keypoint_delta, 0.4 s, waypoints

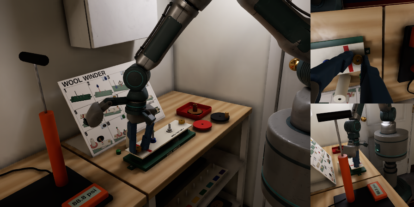R -95 456 747, -12 99 -5, -90 -13 -42, 26. Base. Camera 517, -2 37 93, 100 6 0

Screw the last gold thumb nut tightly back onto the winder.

R500499500506501501491498496 B500500500
